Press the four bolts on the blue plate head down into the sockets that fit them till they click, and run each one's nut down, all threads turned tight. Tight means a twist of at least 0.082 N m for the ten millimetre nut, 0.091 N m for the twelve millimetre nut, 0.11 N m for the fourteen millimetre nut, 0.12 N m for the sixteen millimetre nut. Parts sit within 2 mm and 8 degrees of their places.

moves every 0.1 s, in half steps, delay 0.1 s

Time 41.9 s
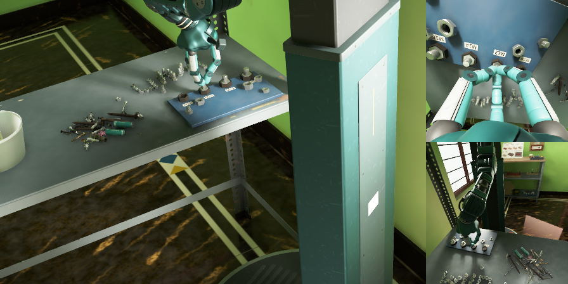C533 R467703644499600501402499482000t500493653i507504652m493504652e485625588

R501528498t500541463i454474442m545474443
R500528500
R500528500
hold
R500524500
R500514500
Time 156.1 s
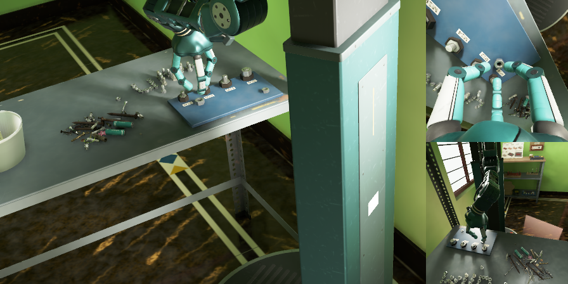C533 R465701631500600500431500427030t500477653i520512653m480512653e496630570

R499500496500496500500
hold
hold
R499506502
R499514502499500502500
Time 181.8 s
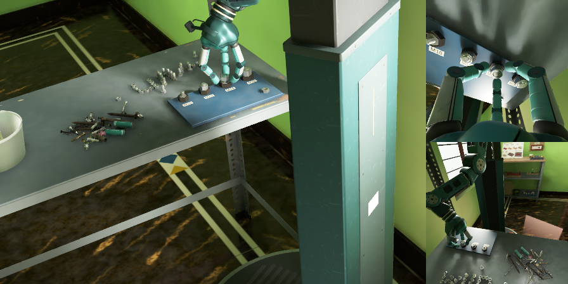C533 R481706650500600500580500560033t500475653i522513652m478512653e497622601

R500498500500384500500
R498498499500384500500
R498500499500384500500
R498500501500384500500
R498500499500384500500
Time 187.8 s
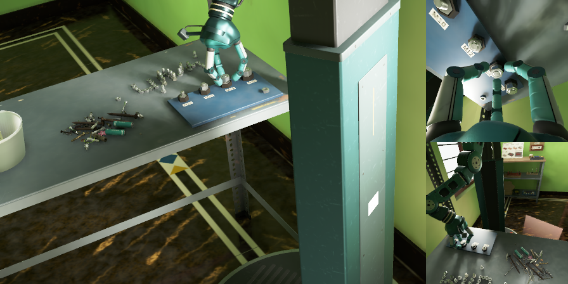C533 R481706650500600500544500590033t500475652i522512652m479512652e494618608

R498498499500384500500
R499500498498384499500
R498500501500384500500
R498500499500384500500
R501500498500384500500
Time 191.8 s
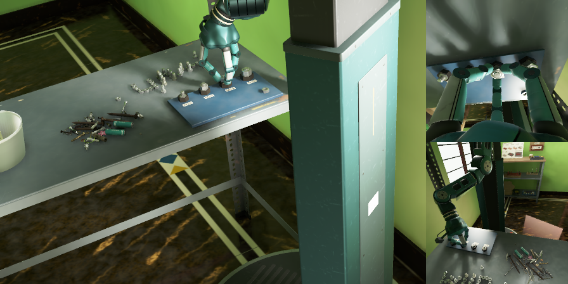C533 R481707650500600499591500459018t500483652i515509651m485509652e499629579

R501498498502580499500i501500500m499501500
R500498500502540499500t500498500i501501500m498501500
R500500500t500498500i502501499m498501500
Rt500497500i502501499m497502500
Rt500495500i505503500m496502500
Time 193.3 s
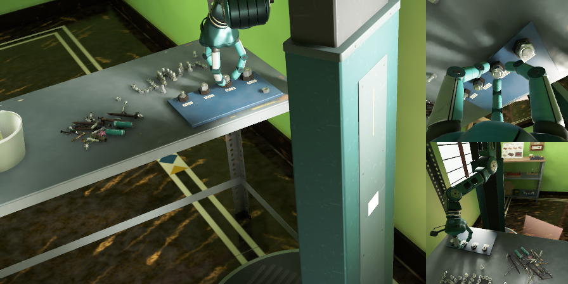C533 R481706650501600500578499437033t500475653i522513652m479512652e499629576

R502500501499394502500
R499500502499384502500
R499500502500384500500
R499500502500384500500
R500500500498384499500
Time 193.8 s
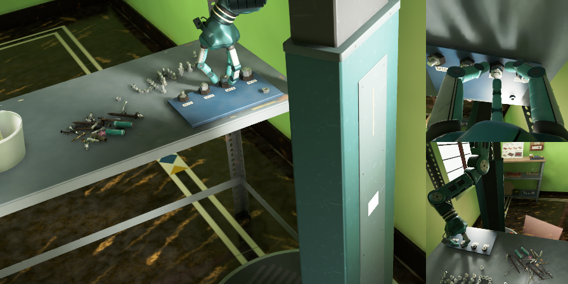C533 R481707650500600501595500531033t500475653i522513652m479512652e499625594

R500500500498382499500
R500500500498384499500
R500498500498384499500
R498498499500384500500
R498500499499384502500
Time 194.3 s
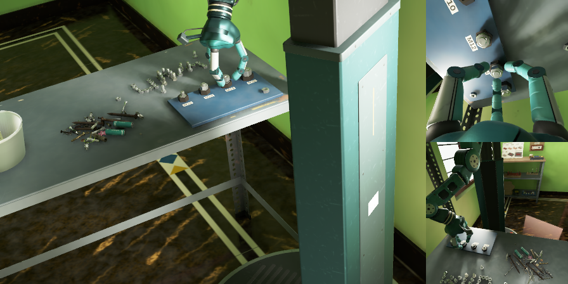C533 R481707650500600500521500598033t500475653i522513652m479512652e493617610

R498500499500384500500
R499498502500386500500
R498500499498384499500
R498500499500384500500
R501500498500384500500
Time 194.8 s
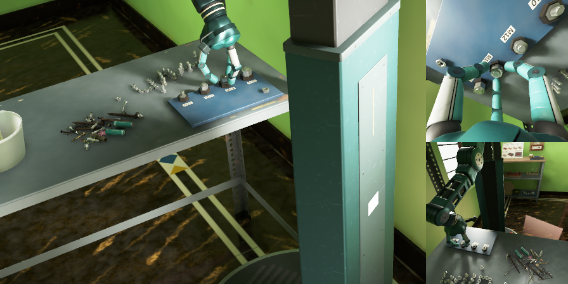C533 R481707651499600500425500567033t500475653i522513652m479512652e486618607

R501500498501386498500
R500500500501384498500
R501500498500384500500
R501500498500384500500
R501500498502384501500
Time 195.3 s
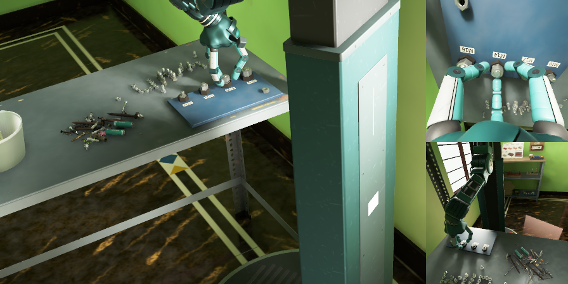C533 R481706651500600499405500469033t500475653i522513652m479512652e489626589

R501500498501384502500
R501500498499384502500
R501500498500388500500t500503500i498499500m502499500
R501502498502402501500t500505500i493496500m507496500
R502502501501428502500t500505500i496497500m504498500
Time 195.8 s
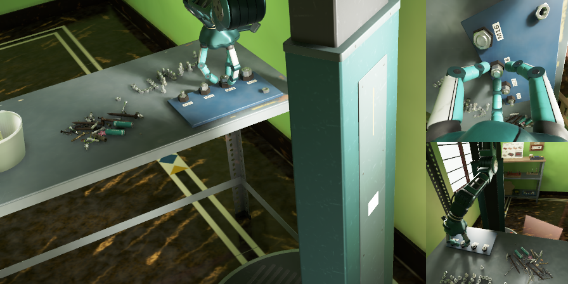C533 R481707650500600499474499403029t500478653i520512653m480511652e497629574

R502500501502488501500t500505500i495497500m504498500
R500500500500550500500t500505500i496497500m504498500
R498500499500592500500t500503498i495497498m504497498
R499500502500610500500t500507497i492495496m509495496
R499500502501616498500t500510495i488493493m512493494
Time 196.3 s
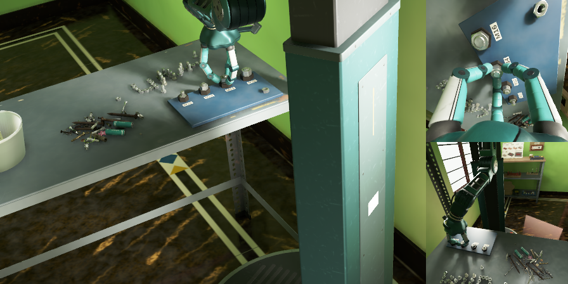C533 R481707650499600499437499422020t500481652i515509652m484509652e494629578

R499500502501616498500m512493494
R499498502501616498500t500509496
R499498502498616499500
R501498502498616499500
R501498502500618500500
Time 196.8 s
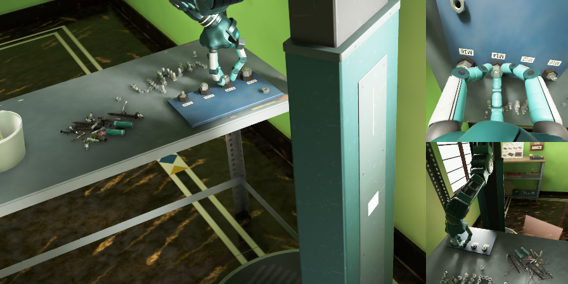C533 R481707650500600500401500515019t500482652i516509652m484509652e487623597

R502498501500618500500
R500498500500616500500
R500498500498616501500
R502498501499618502500
R502498501499618502500
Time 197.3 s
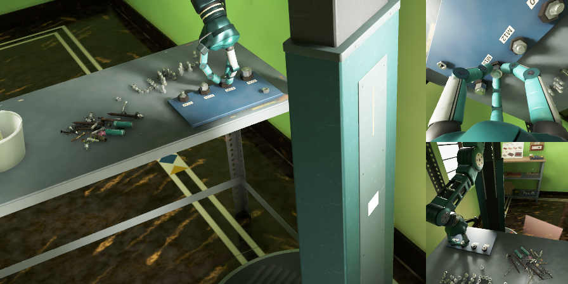C533 R481707650500600500463500593019t500482652i516509652m485509652e488616611

R502498501499618502500
R500498500499618502500
R500498500500618500500
R500498500502618501500
R500498500501618502500
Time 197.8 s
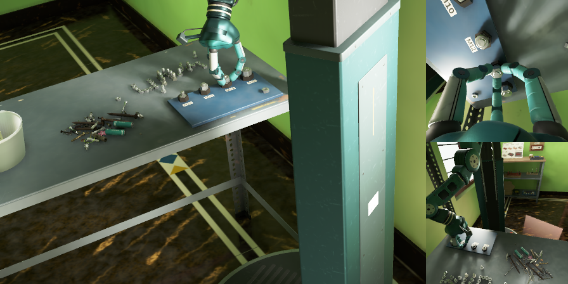C533 R481707650501600499561500579019t500482652i516509652m485509652e496620605

R500498500501618502500
R500498500502618501500
R499498502504618501500
R500498500504618501500t500507497i490494495m509495495
R500498500504614501500t500503499i496497498m505497498
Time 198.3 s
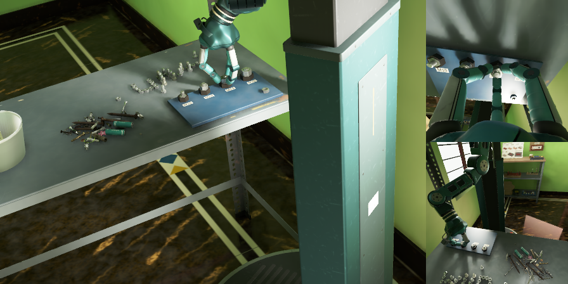C533 R481707650501600499599499487019t500482652i516509652m485509652e499627586

R500498500502600501500t500500499i500500499m501500500
R499498502502536501500t500499500i501501500m499500500
R499498502504458501500t500498500i501501500m498501500
R501498502504406501500t500498500i502501500m498501500
R501500502501388502500t500496500i504502500m495503500
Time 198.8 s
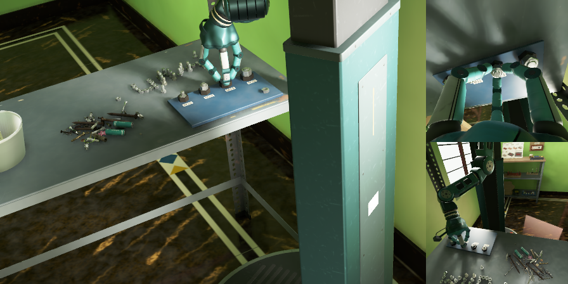C533 R481707650501600500598499481023t500480652i517510652m484509652e499628584

R499500502499384502500t500495500m495503500
R499500502500384500500i503502500
R499498502500384500500
R500498500498384499500
R498498499498384499500
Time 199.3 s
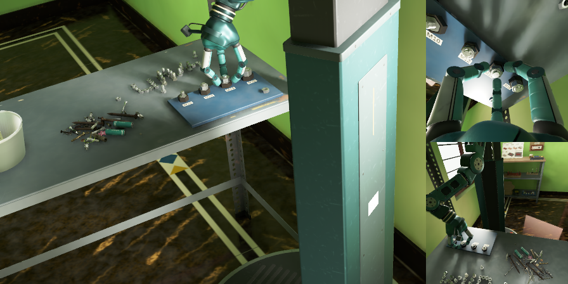C533 R481707650500600500566500575033t500475652i521512652m479512652e497621604

R498500499498384499500
R498500501500386500500
R498498501500384500500
R500498500500384500500
R500500500498384499500
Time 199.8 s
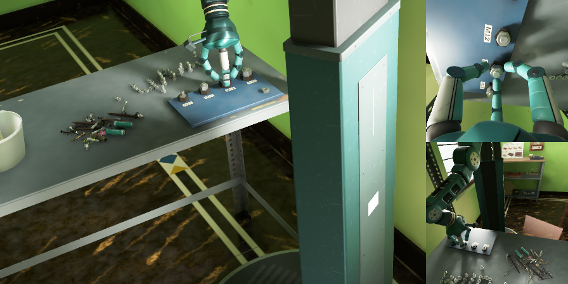C533 R481706651500600500468500595033t500475652i521512652m479512652e489616611

R501500498498384499500
R498500499500384500500
R499500498502386501500
R501500498500386500500
R501500498500384500500
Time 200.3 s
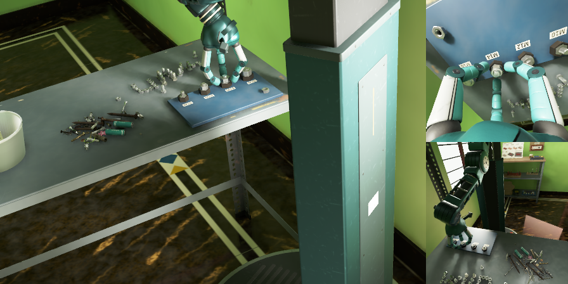C533 R481707650499600499402500521033t500475652i521512652m479512652e487623598

R500500500500384500500
R501500498502384501500
R501500498502386501500
R501500498502384501500
R501500498500384500500t500502500i499499500m501499500
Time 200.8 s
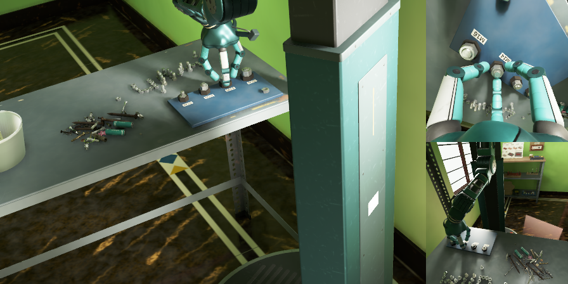C533 R481706650500600499433499426033t500475652i521512652m479512652e494628580

R501502498500394500500t500505500i496498500m504498500
R500502500501408502500
R501500502501428502500t500505500i496498500m504497500
R502498501502460501500t500505500i496498500m504497500
Rt500505500i496498500m504497500
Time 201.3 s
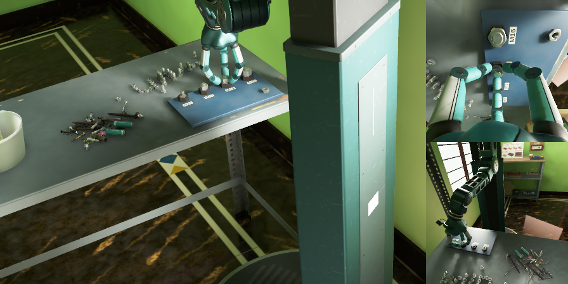C533 R481706650500600500499500400022t500481652i517510653m483510653e498630572

Rt500501499i498499499m502499499
Rt500504497i494496496m507496496
Rt500507496i489494494m511494494
Rt500510495i488493493m513493493
R500500500500516500500t500513494i484491491m517490490
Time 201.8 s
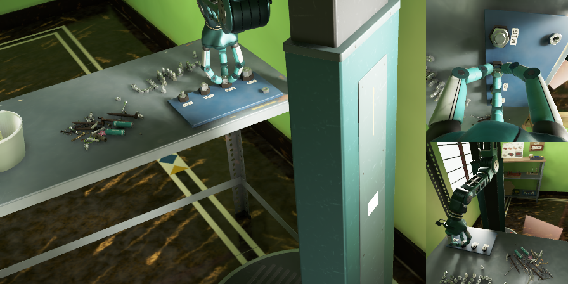C533 R481707650500600500499500400018t500483652i515509652m485509652e498630572

R500500500500538500500
R500500500500564500500t500513494i484491491m517490490
R500500500500584500500
R500500500500596500500
R500500500500600500500
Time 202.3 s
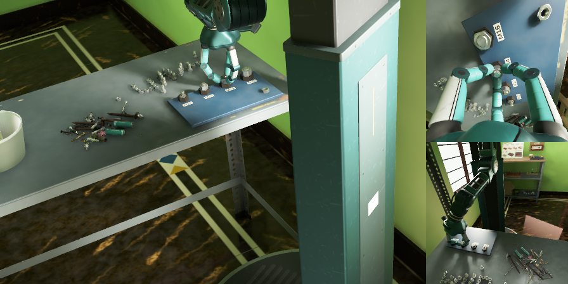C533 R481707650499600500444500417017t500483651i515508651m485508652e495629577

R500500500499600498500
R500500500499600498500
R500500500500598500500
R500498500500596500500
R500498500498594499500
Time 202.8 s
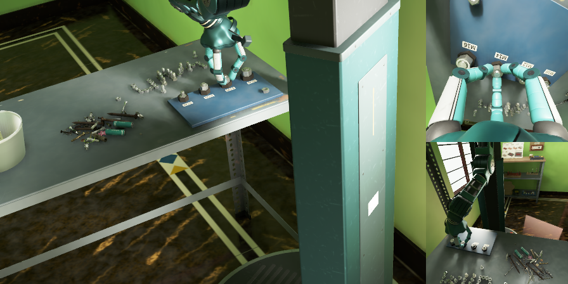C533 R481707650500600500400500491018t500483652i515508651m484509652e488625592

R500500500498592499500
R500500500498590499500
R499498502500588500500i485491491m518489488
R499498502500586500500
R499498502500582500500i485491491m517489489
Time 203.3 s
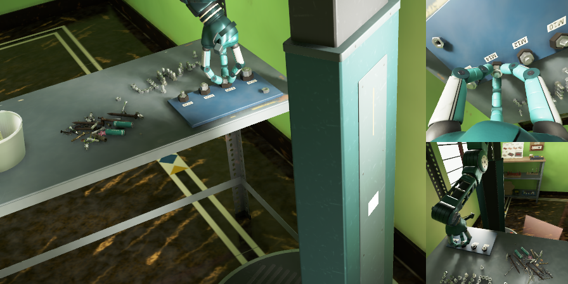C533 R481707650500600500424500565017t500483652i514508651m485509652e486619606

R500498500500566500500m516489490
R500498500500548500500t500512494i486492492m516490491
R500500500500528500500t500505498i493496497m507495497
R499500502t500499500i499499500m501500500
R499500502500482500500t500499500i500500499m499500500
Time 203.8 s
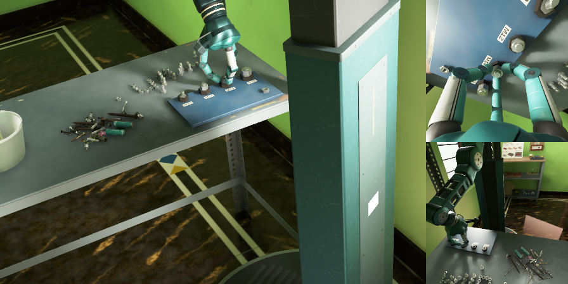C533 R481707650500600500452500588021t500482652i517510652m484509652e487617610

R499500502499450502500t500499499i500500499
R500500500500418500500t500499499i500500499m498501499
R500500500500396500500t500497500i502501500m497502500
R501500498500386500500t500495500i504502500m496502500
R501500498500386500500t500496501i504502501
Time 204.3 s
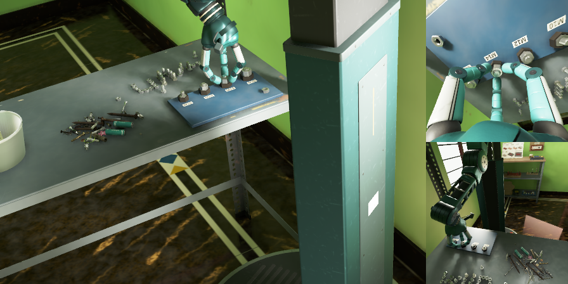C533 R481707651499600500406499534027t500478652i518511652m481511652e486621600

R501500498501394498500m498501500
R501500498501410498500
R501500498500442500500i501501500
R500500500500474500500
hold
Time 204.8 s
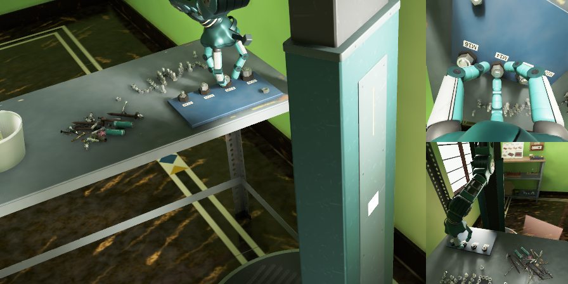C533 R481706650500600499405500469032t500475653i521512652m479512652e489626588

R498502499
Rm499500500
R501498498
R501492498
R502482499502506501500
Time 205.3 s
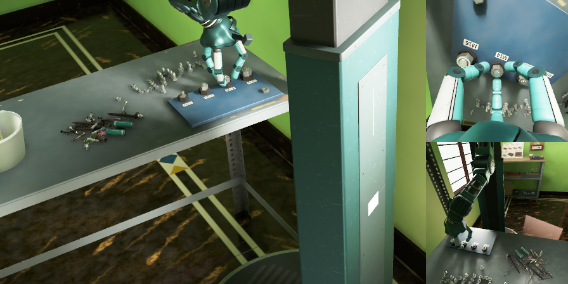C533 R481706650500600499405500469033t500475653i522512652m478512652e489626588

R507472496502514501500t500502500
R515474492500524500500i499500500m501500500
R522482488498532499500t500506498i494496498m506496498
R532492482498538499500t500502500i498499500m502499500
R537496479500540500500t500504499i496498499m504498499
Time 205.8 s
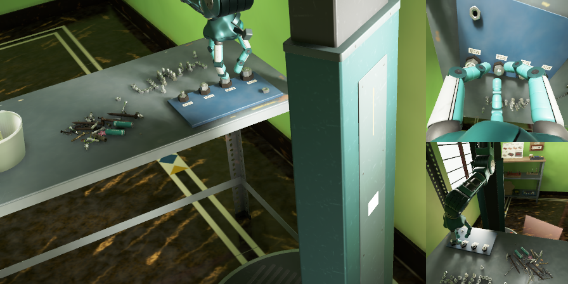C533 R486701648500600500400500491025t500480652i518511651m482511651e491627587

R540498478500538500500t500498501i502501501m498501501
R540500478500538500500t500502499i498499499m502499499
R540500478500538500500t500498501i500500501m500500501
R540500478500538500500i500500501
R538500477498538499500
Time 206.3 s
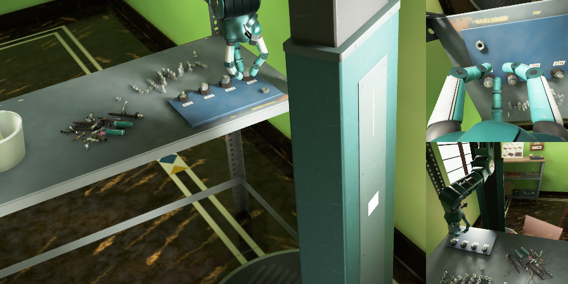C533 R496701642500600500403500526025t500479652i518510652m482511652e495628584

R538500477498540499500
R537500479500538500500
R532500482500538500500
R525500486500532500500
R515500492500524500500
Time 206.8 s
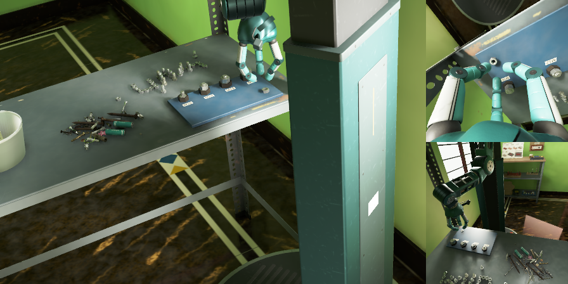C533 R505701637499600500417499556026t500479653i519511653m482511652e497628583

R507500496499514498500
R502500499
R500500500500502500500
hold
hold
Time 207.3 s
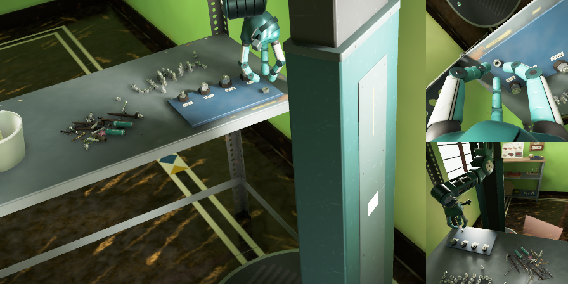C533 R506701636500600500422500562026t500479653i519511653m482511652e498628583

R500504500
R500510500
R500520500
R500530500
R498534499
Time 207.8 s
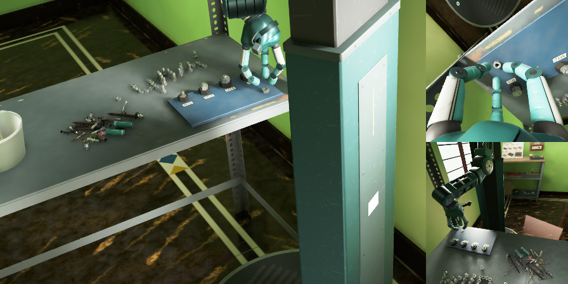C533 R506705636500600500421500562026t500479653i519511653m482511653e498628584

R498532499
R498522499
R500512500
hold
R500504500
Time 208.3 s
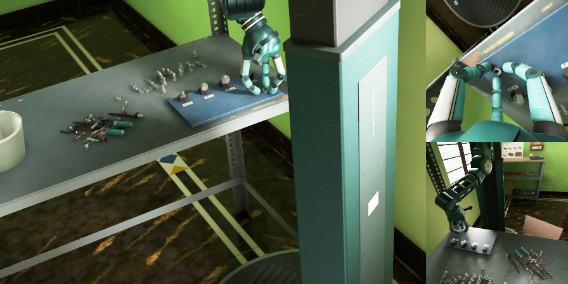C533 R506709636500600500421500562026t500479653i519511653m482511652e497627586

Rt500504500i496498500m503498500
Rt500505500m504498500
Rt500506500i496497500m504497500
Rt500501500i499499500m501499500
Rt500503498i496498498m504498498
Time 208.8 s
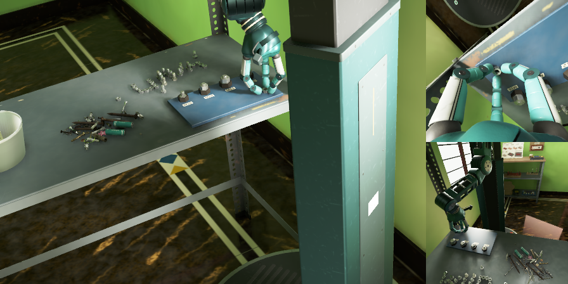C533 R506709636500600500422500562017t500484653i515509652m486508652e497627586

Ri496498498
Rt500503499
hold
hold
hold
R500494500
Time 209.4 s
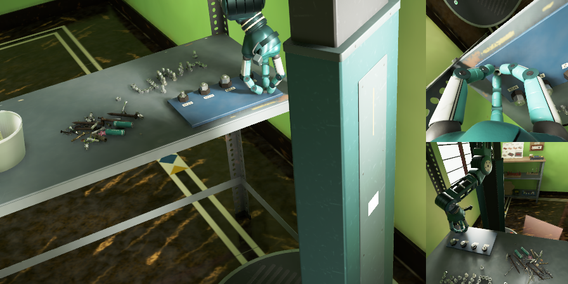C533 R506710636500600500421500562014t500485652i513508651m487508651e497627586

R498484499500498500500
R490468499500492500500
R477458500500486500500
R456464500500478500500
R435476500500472500500
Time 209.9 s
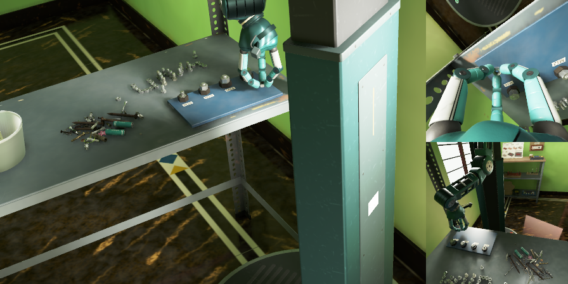C533 R502703636500600500417500556014t500485652i513508651m487508651e496628583

R416488501500468500500
R406496502499468502500
R403500504499468502500
R401500503499468502500
R402500501500468500500
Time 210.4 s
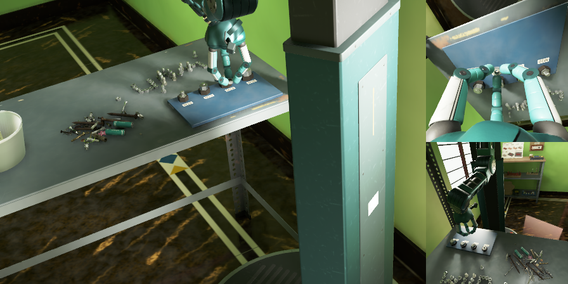C533 R480701637500600500405500531014t500485652i513508651m487508651e490627585

R404500502500468500500
R412504502499468502500
R425506501499470502500
R448508500499474502500
R466508501499474502500
